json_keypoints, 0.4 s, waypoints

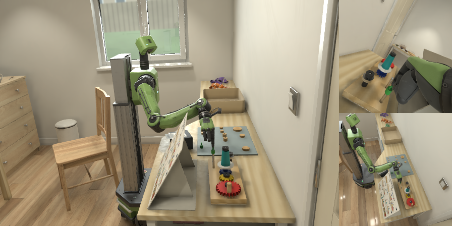R 482 -667 123, 11 -33 -94, 3 -94 33, 0, tips 21 44 80, 17 48 124, 6 44 74, -10 40 66. Base. Camera 442 -1955 737, -12 94 -32, 99 10 -6
{"arm": {"points": [469.5, -628.3, 235.5, 481.9, -658.0, 119.5, 482.4, -676.9, 126.1], "thumb": [21.2, 44.4, 80.4], "index": [17.3, 48.4, 124.4], "middle": [5.9, 43.9, 74.2], "ring": [-10.1, 40.1, 66.2]}, "base": [0.0, 0.0, 0.000]}

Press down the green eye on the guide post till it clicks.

{"arm": {"points": [470.0, -627.1, 226.8, 482.3, -656.9, 110.8, 482.8, -675.7, 117.4], "thumb": [20.9, 44.3, 80.6], "index": [16.3, 51.4, 125.4], "ring": [-10.0, 40.2, 66.7]}}
